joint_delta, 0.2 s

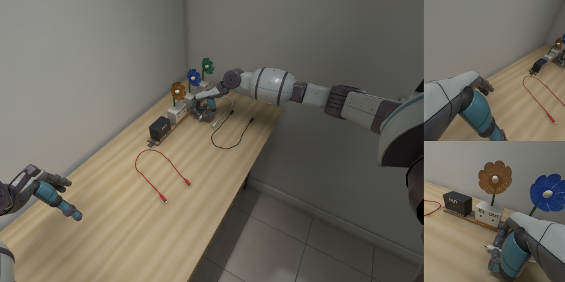R joints 49 58 -30 75 82 -49 -1, 761 -522 19, -2 32 -95, 100 3 -1, 0, tips 24 44 133, 28 68 135, 9 54 84. L joints 89 42 -70 83 89 -62 22, 804 132 180, -33 -33 -88, -90 38 20, 119, tips 22 14 152, 30 -130 154, 6 -130 154. Torso joints 494. Base. Camera 309 264 795, 31 -62 -72, -88 -48 4

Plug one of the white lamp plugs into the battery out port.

R498522485578384497720500t502508496i501492496m500500496 L500500500499500500499500 B500500500
